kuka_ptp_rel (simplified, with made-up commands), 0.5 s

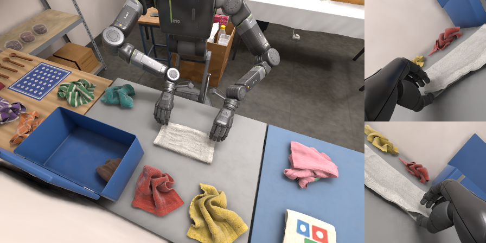R joints 82 11 -114 95 5 -79 113, 553 28 813, 50 2 -87, 87 3 50, 23, tips 15 28 124, 21 66 125, 4 66 125, -13 66 122, -28 68 109. L joints 27 49 -35 101 20 -29 36, 579 263 814, 48 -12 -87, -84 21 -50, 22, tips 15 -28 124, 21 -66 125, 4 -65 125, -13 -66 122, -28 -68 109. Torso joints 259. Base. Camera 978 214 1514, -53 -13 -84, -24 97 0

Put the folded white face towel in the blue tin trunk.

R: PTP_REL {A1 1.68, A2 1.77, A3 1.54, A4 5.56, A5 1.44, A6 -2.89, A7 -1.71}
R: GRIP(25.9)
R: SET_thumb({thumb_x 0.0, thumb_y -2.9, thumb_z 0.0})
R: SET_index({index_x -0.5, index_y 2.2, index_z 0.0})
R: SET_middle({middle_x 0.0, middle_y 2.5, middle_z -0.5})
R: SET_ring({ring_x 0.0, ring_y 3.5, ring_z 0.0})
R: SET_little({little_x 0.4, little_y 3.6, little_z -0.4})
L: PTP_REL {A1 -0.77, A2 4.08, A3 1.11, A4 4.76, A5 2.50, A6 -1.83, A7 0.80}
L: GRIP(25.2)
L: SET_thumb({thumb_x 0.0, thumb_y 3.0, thumb_z 0.0})
L: SET_index({index_x -0.2, index_y -2.9, index_z 0.6})
L: SET_middle({middle_x 0.1, middle_y -2.8, middle_z -0.1})
L: SET_ring({ring_x 0.3, ring_y -2.6, ring_z -0.3})
L: SET_little({little_x 0.0, little_y -3.0, little_z 0.0})
